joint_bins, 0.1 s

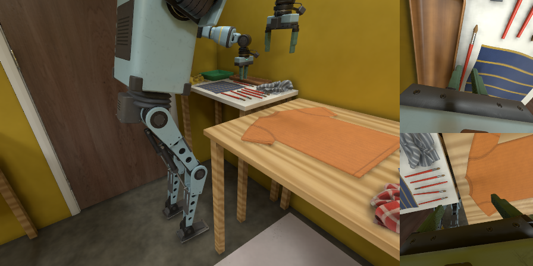R joints -16 131 21 125 111 -58 48, 376 -320 1038, 0 0 -100, 0 -100 0, 110. L joints 91 12 -96 66 80 -76 -34, 541 59 847, -1 0 -100, -100 0 1, 23. Torso joints 482. Base. Camera -375 -917 1127, 46 77 -44, 84 -53 -6

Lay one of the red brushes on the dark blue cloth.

128 128 128 128 128 128 128 255 124 126 127 123 126 131 126 51 128 128 128 128
